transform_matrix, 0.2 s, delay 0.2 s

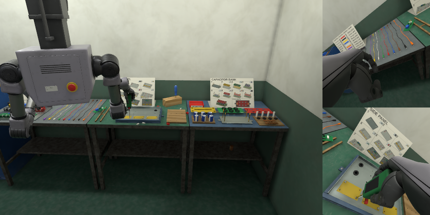R 567 -320 964, 2 0 -100, 94 -34 1, 35, tips 7 19 124, 22 67 125, 5 72 125, -13 71 122, -32 65 109. L 460 310 1007, 0 0 -100, -100 0 0, 9, tips 15 -30 108, 22 -63 110, 5 -44 74, -11 -40 66, -27 -38 59. Base. Camera -1051 -267 1599, 90 -19 -40, -21 -98 -1
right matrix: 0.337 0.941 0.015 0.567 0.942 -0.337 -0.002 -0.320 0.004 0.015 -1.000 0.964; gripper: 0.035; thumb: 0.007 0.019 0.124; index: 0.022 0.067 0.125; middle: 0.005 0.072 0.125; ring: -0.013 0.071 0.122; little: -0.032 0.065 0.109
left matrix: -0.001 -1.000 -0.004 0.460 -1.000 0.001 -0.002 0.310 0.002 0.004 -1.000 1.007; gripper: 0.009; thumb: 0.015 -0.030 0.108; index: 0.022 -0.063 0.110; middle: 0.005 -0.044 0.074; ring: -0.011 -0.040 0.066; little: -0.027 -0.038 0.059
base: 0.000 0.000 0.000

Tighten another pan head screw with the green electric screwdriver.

right matrix: 0.177 0.984 0.010 0.567 0.984 -0.177 -0.001 -0.322 0.001 0.010 -1.000 0.969; gripper: 0.020; thumb: 0.027 0.067 0.104; index: 0.020 0.047 0.118; middle: 0.005 0.056 0.120; ring: -0.012 0.063 0.120
left matrix: -0.001 -1.000 -0.004 0.460 -1.000 0.001 -0.003 0.310 0.003 0.004 -1.000 1.007; thumb: 0.015 -0.029 0.108; index: 0.023 -0.062 0.110; little: -0.027 -0.037 0.059
